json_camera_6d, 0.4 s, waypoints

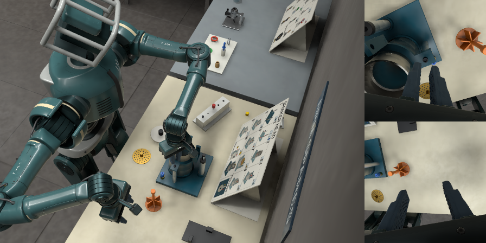R -170 269 1204, 19 47 86, -26 87 -42, 53. L -27 139 1471, -3 61 79, -84 41 -35, 14. Base. Camera 2294, 3 -61 -79
{"right": {"position": [-0.170, 0.269, 1.204], "rotation": [0.947, 0.143, -0.288, -0.259, 0.869, -0.422], "gripper": 0.053}, "left": {"position": [-0.027, 0.139, 1.471], "rotation": [0.536, 0.680, -0.500, -0.843, 0.409, -0.349], "gripper": 0.014}, "base": [0.000, 0.000, 0.000]}

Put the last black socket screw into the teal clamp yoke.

{"right": {"position": [-0.170, 0.269, 1.204], "rotation": [0.947, 0.143, -0.287, -0.259, 0.869, -0.422], "gripper": 0.053}, "left": {"position": [-0.026, 0.133, 1.463], "rotation": [0.536, 0.682, -0.498, -0.844, 0.408, -0.349], "gripper": 0.014}, "base": [0.000, 0.000, 0.000]}
